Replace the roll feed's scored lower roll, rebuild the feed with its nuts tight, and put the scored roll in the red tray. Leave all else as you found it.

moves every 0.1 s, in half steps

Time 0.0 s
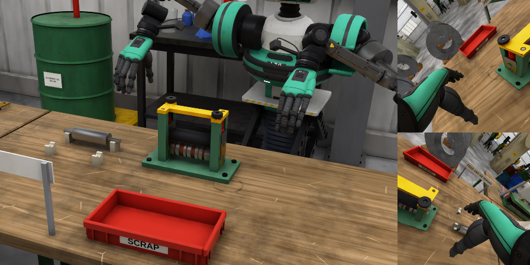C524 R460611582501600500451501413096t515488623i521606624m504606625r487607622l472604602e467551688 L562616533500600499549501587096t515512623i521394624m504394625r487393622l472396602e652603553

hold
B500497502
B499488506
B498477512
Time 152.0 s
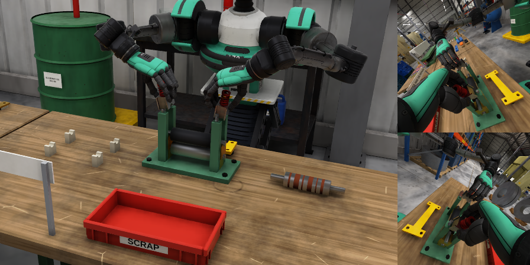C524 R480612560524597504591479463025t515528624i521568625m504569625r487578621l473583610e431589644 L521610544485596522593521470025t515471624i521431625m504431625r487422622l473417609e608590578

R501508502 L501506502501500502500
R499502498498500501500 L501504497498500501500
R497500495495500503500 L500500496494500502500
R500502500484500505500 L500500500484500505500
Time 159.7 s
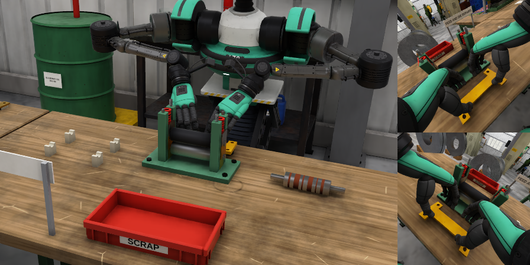C524 R503645585527596491494492400046t515517624i521577625m504577626r488578622l472580609e421594664 L520643578473596511560507580047t515485625i521421626m504425624r488423621l473421609e633596588

Lt500524499i495477499m502529462r502534468l506536482
Lt500522498i495481497m502523461r502529454l506538461
Li497490497m501510471r502515462l503523459
hold
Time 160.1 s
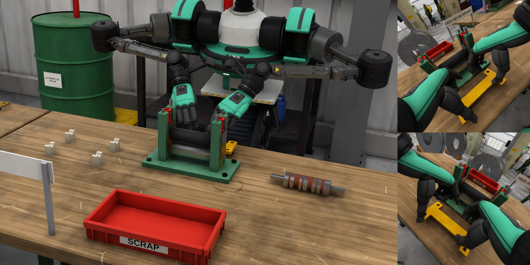C524 R503645585527596491494492400046t515517624i521577625m504577626r488578622l472580609e421594664 L520643578473596511560507580071t515511623i515396624m506456581r490460576l478462573e633596588

Lm500500494l500499488
Lr500500498l500499496
Lm500500499r500500498l500499497
Lr500500498
Lr500500498l500500498
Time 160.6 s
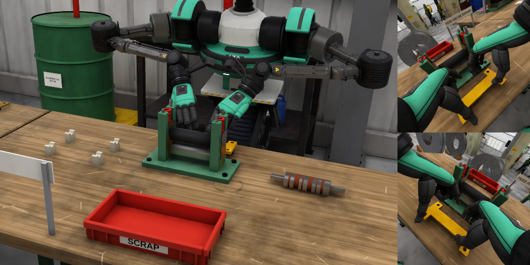C524 R503645585527596491494492400046t515517624i521577625m504577626r488578622l472580609e421594664 L520643578473596511560507580072t515513622i515395624m506456575r490461568l478461561e633596588

Rt500499501i500501501m500499499
Rt500494502i499508502m500492497r500495499l501499500 Lr500499499
Rt500484501i497518501m501478482r500481489l503486498 Lr500499499
Rt500477499i495524498m502469463r502464467l506465484
Rt501478498i496520497m502476459r503469452l506460462
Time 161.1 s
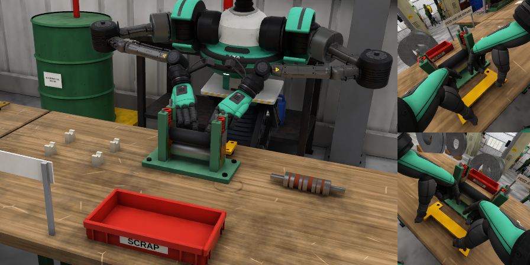C524 R503645585527596491494492400057t515502625i518595626m505554606r488556608l475563606e421594664 L520643578473596511560507580072t515513622i515395624m506456575r490460567l478461560e633596588

Ri497511497m501489469r502484458l503477458
Rm501498485l501494471
Rm500500494l500501486
Rt500499500l501500495
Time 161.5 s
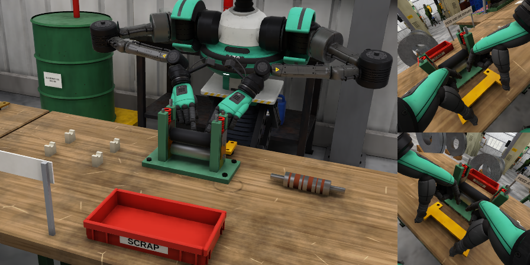C524 R503645585527596491494492400071t515488623i515605624m506544575r490540567l478539563e421594664 L520643578473596511560507580072t515513622i515395624m506456575r490460567l478461560e633596588

Rm500500499r500501499l500500497
hold
Rl500500499
Rt500505501i500490502 Lt501492502i500510502
R500502500t500511501i500484501 L500502500t501487502i500516501
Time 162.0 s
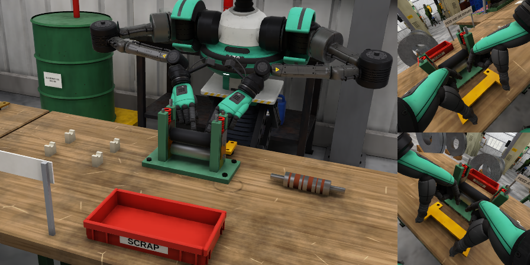C524 R503645585527596491494492400067t515490623i515600625m506544575r490540566l478539560e421594664 L520643578473596511560507580066t515509623i515400625m506456575r490460567l478461560e633596588

R500506500t500514501i500483496 L500504500t500486502i500516496
R500508500t500512501i500487490 L500506500500498500500i500513490
R500506500i501488483 L500508500i501512484
R500506500i500495491 L500508500t500499497i500506490
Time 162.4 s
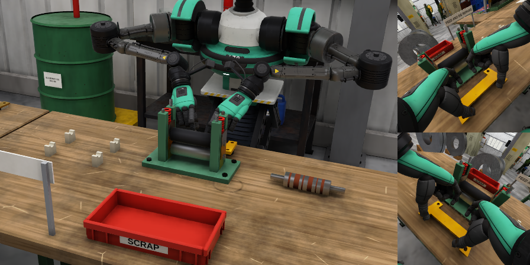C524 R503646585527596491494492400042t515505626i516579611m506544575r490540566l478539560e421595664 L520645577473596511559507581043t515497625i516421612m506456575r490460567l478461560e633596588

R500506500t499499497i500497493 L500506500t500496493i500503492
R499506498500498500500t500504493i500499497 L500506500500498500500t500491486i500501497
R499506498t500510486 L500506500t501489484
R500506500t501512485i500501500 L500506500t501491495i501504499m500500499r500500499
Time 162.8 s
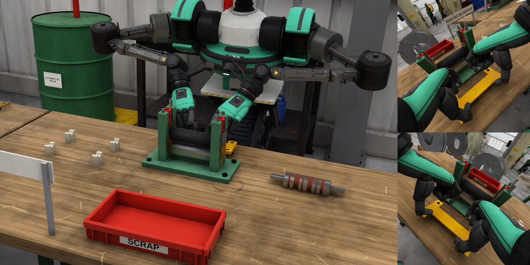C524 R503648585527596491495492400033t516512616i516577607m506544575r490540566l478539560e421595664 L520646577473596511558507581031t516486610i516422607m506456575r490460567l478461560e632597588

R500506500t501510497i501494499m500500498r500500499l501500499 L500506500t499504504i500501500
R500506500t499496502i500499500m500500499r500500501 L500506500t500499497
R498506501500498500500t500500496m500500501r500500501 L500508500500498500500t500495496i501504499m500500499r500500499l501500499
R499508503t499504496i500496499m500500499r500500499 L498510501t500501497i500499500l501500500
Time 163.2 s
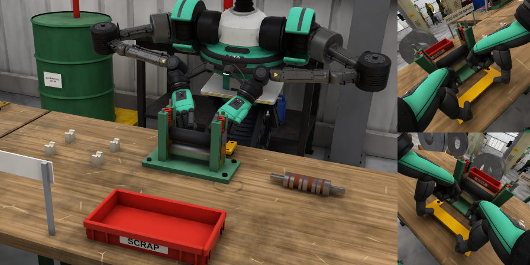C524 R502649585527596492496492400030t516515611i516576607m506544574r490540566l479539559e421596664 L519648577473596510558507581027t516483609i517426607m506456573r490460565l479461559e632598588

R500518500t500498498i500502500m500500499r500500499 L498516501t500501498i500499500m500500501r500500501
R500534500t500499498i500502500m500500501r500499500 L500532500t500501497i499497501m500500501r500500501e493508500
R500546500500498500500t500499497m500500501r500500501l500500501 L500544500500498500500
R500542500m500500501 L500542500
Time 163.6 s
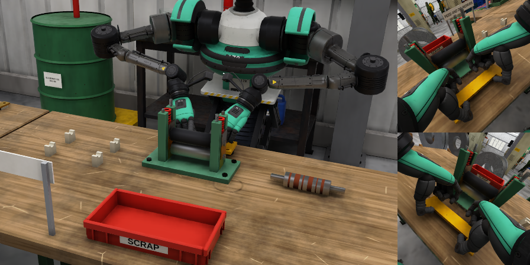C524 R503657585528596492497493400029t516516608i516577607m506544574r490540566l479539559e421599664 L519655577473596510557507582029t516484607i516423608m506456574r490460566l479461560e631600588

R500530500t500501498 L500532500
R500516500 L500516500
hold
hold
Rt500501500i500499501 Lt500499500i500501500
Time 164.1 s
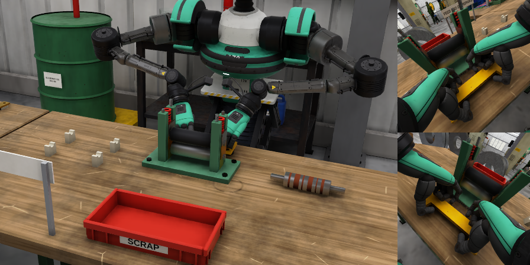C524 R503660585528596492497492400029t516517607i516577607m506544574r490540566l479539560e422601664 L519659577473596510557507582029t516484607i516423608m506456574r490460566l479461560e631602588

Rt501507500i501494501 Lt501493500i501507500
Rt502512500i501488501 Lt501488500i501512500
Rt501510500i501488500 Lt501488500i501512500
Rt499496500i501491500 Lt501495500i501508500
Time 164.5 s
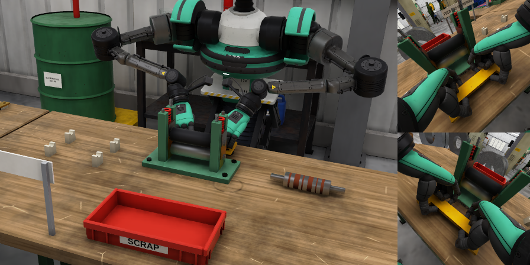C524 R503660585528596492497492400017t517524607i517569609m506544574r490540566l479539560e422601664 L519658577473596510557507582017t517476608i517432609m506456574r490460566l479461560e631602588

Rt499499498i501498497m500500499r500500499l500500499 Lt500502499i501502498m500500499r500500499l500500499
Rt499505497i501494495m500500497r500500497l500500497 Lt499497497i501506496m500500497r500500497l500500498
Rt500512496i501492494l501500497 Lt500491496i502508495l501500497
Rm500500497r500500497 Lm500500497r500500497
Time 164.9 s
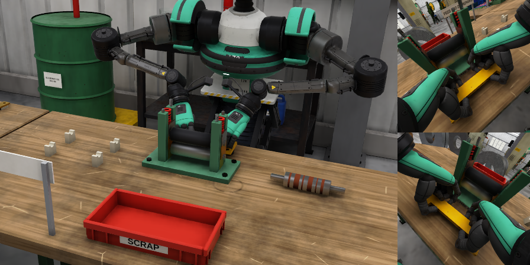C524 R503660585527596492497493400017t517524606i517568607m506544571r490540564l479539557e422601664 L519659577473596510557507582017t517476607i517432607m506456571r490460564l479461557e631602588

Rt501512497i502488496m500500497r500500497l501501497 L501498502t500491497i502509496m500500497r500500497l501499497
Ri502487496m500500497r500500497 Lm500500497r500500497
Rm500500497r500500497 Lt500488496i502514495m500500497r500500497l500500498
Rt500512496i502487495m500500497r500500497l500500498 Lm500500497r500500497l500500498
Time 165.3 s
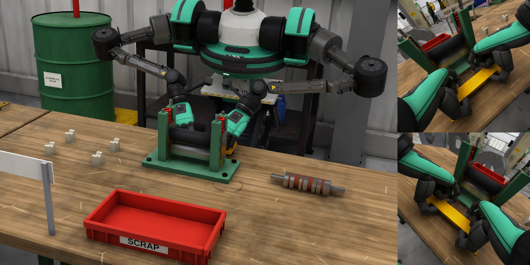C524 R503660585528596492497492400017t518524607i517567608m506544568r490540560l479540554e422601664 L519659577473596510556507582017t517476607i517432608m506456568r490460560l479461554e631602588

Lm500500497l500500498
Rm500500497r500501497l500500498
Lm500500497r500499498l500499498
R500502500
Rm500501498r499501499l500501499
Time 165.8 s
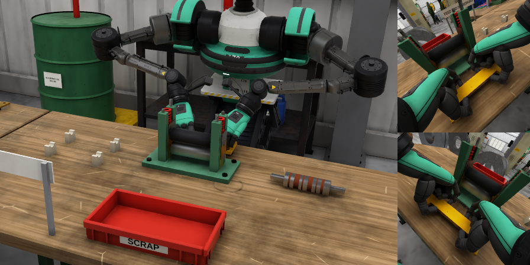C524 R503660585528596492497492400017t518524607i517568608m506544564r490541557l479540552e422601664 L519658577473596510556507582017t517476607i517432608m506456564r490459557l478459552e631602588

Lt500488495m500499499r500499499l500499499
hold
Rr500501499l500501499
Lr499498499
hold
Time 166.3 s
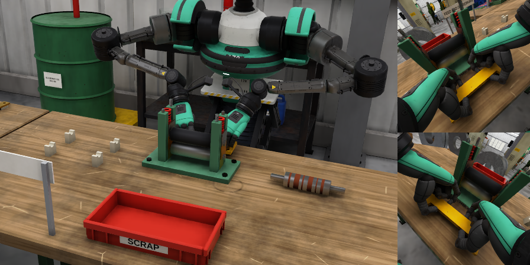C524 R503660585528596492497492400017t518524607i517568608m506545563r490542556l478542551e422601664 L519658577473596510556507582017t517476607i517432608m506455563r490458556l478459551e631602588

hold
R500490500 L500488500
R500476500e498482497 L500474500
R502450499 L499448498
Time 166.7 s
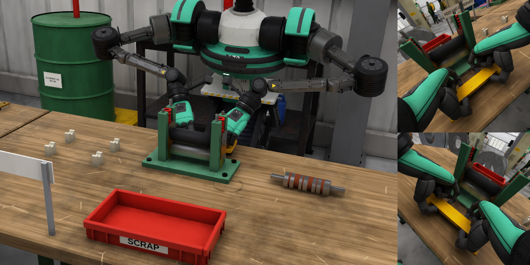C524 R502658584528596492496493400017t518524607i517568608m506545563r490542556l478542551e422600664 L519656577473596510556507582017t518476607i517432609m506455563r490457556l478459551e631601588

R501426502 L500426500
R501408502 L498410501e504458495
R501402502 L500404500e501454494
R502402499 L500402500e500456496
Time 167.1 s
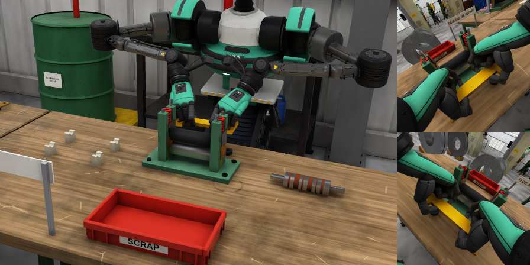C524 R502641585527596492496492400017t518525607i517568609m506545563r490542556l478542551e420592665 L519639577473596510556507582017t517476607i517432609m506455563r490457556l478459551e632593587

R502404499 L500402500i503514493e498460497
R502400499 L499400498e495460496
R500402500 L499404498e492462495
R498410489 L495410489e487464494
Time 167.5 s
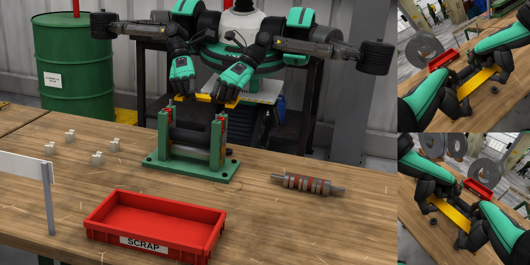C524 R502621584527596492496493400017t518525607i517568609m506545563r490542556l478542551e420584664 L519619577473596510556507582017t518476607i517432609m506455563r490457556l478459551e631585586

R491420475499500498500 L490420473500502500500
R483450451 L481450448
R474482431500502500500 L472482427500504500500
R470498420 L469498418
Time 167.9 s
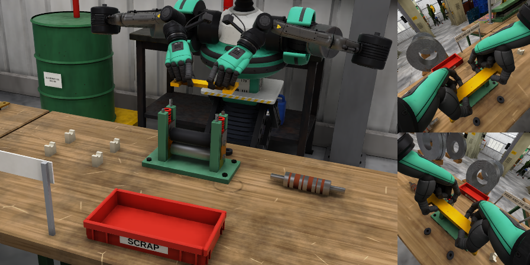C524 R499610575527596492495493400017t518525607i517568609m506545563r490542556l478542551e422580659 L516608567473596511558507581017t518476607i518432609m506455563r490457556l478459551e627582584

R470502420500502500500e514498467 L469502418500504500500
R473504425 L472504423e467500486
R477508434 L477508434
R485518458497500499500t499511496i503486493r500501500 L485516458
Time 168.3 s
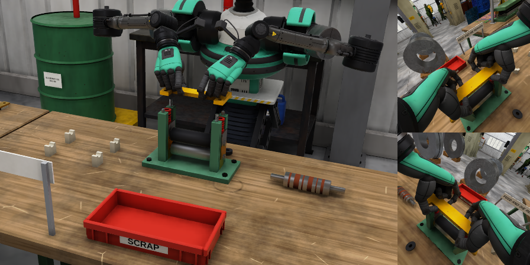C524 R493611558527596492494494400017t518525607i517568609m506545563r490542556l478542551e426580652 L510609550474596512559506580017t518476607i518432609m506455563r490457556l478459551e619583581

R493528481 L493526481
R498520497498500501500 L498520497
R501506502 L501506502498502501500
hold
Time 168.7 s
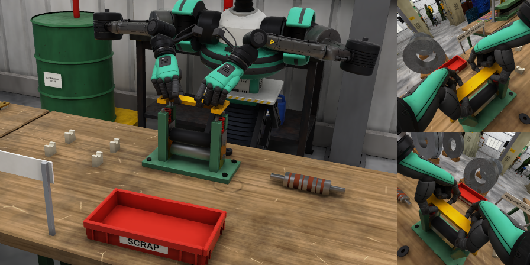C524 R492615556527596491493493400017t518525607i517568609m506545563r490543556l478542551e426582651 L509614547473596511559507580017t518476607i518432609m506455563r490457556l478459551e618585580

hold
hold
Lt499489496i502515492
L499496503
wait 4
R502496503
hold
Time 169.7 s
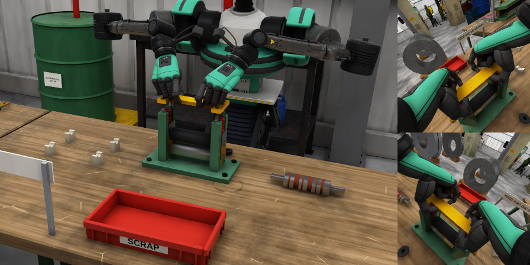C524 R492615556527596491493493401017t518525607i517568609m506545563r490543556l478542551e426582651 L509613548473596511559507580017t517476607i517433608m506455563r490457556l478459551e618585580

hold
L501496502
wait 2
R499502503499498498500 L500502504499498498500
R499506503499496498500 L500506504
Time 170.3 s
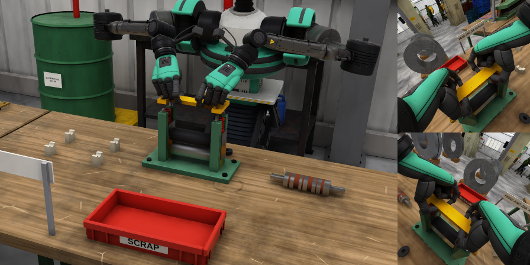C524 R492616556528596491493492401017t518525607i517568609m506545563r490543556l478542551e426583651 L509614548474596510558507581017t517476607i517433608m506455563r490457556l478459551e618585580

R499510503 L500508504499498498500
R501510502 L501510502
R501512502500498500500 L501512502
R501512502 L501512502500502500500
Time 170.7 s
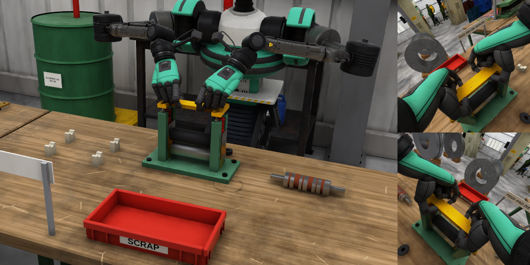C524 R492619556528596491494493400017t518525607i517568609m506545563r490543556l478542551e426584652 L509617548474596510558507581017t517476607i517433608m506455563r490457556l478459551e618586580

hold
Rt498511496i503486492
hold
hold
R501504502 L501504502
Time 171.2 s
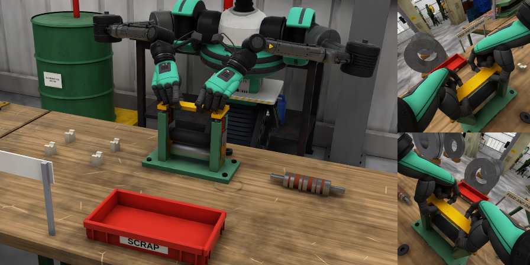C524 R492619556528596491494492400017t518525607i518568609m506545563r490543556l478542551e426585652 L509618548474596510558507581017t517476607i517433608m506455563r490457556l478459551e619586580

R501510502 L499512503
R501514502 L499514503
R501510502 L499512503
R501506502 L501506502
